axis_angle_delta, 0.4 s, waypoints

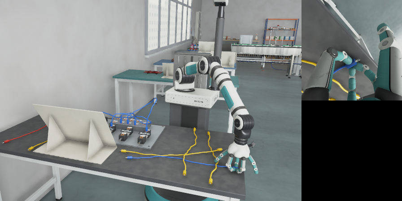R 575 438 822, 0 -5 -100, 100 2 0, 11, tips 0 -13 131, 95 -31 142, 7 11 132, -7 12 132, -99 -32 140. Base. Camera 1741 521 1499, -87 -40 -29, -43 91 1

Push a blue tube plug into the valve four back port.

position: 0.3 0.0 2.4; rotation: 0.94 -0.31 0.17 0.2; gripper: 0.0; thumb: 0.0 1.4 -1.1; index: -0.5 0.1 0.3; middle: -0.7 -1.3 -1.0; ring: 0.8 -1.1 -1.0; little: 0.9 0.3 0.5
base: 0.0 0.1 0.0
